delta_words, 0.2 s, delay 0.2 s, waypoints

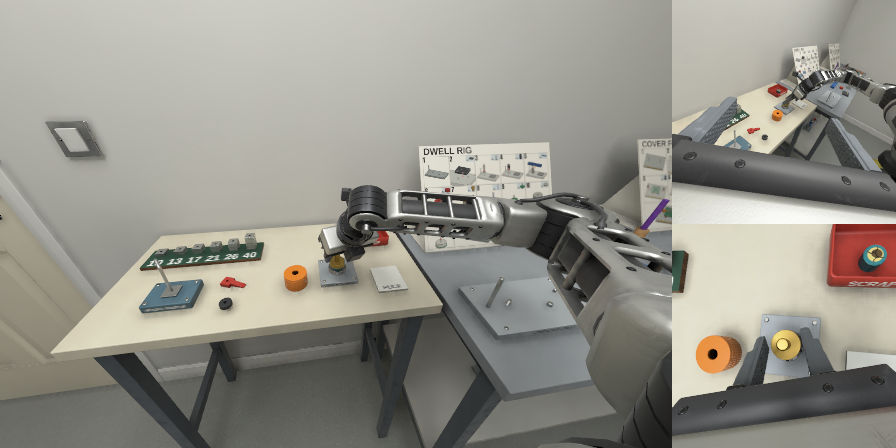R 3 339 429, -23 84 49, 91 1 41, 40. L -413 43 140, 74 19 65, 66 1 -75, 110. Base. Head -27 31. Camera 398, 0 51 86, 100 0 0

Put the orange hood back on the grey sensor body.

R up 9 ccw 1 close 1 L right 0 B500500500 E500500
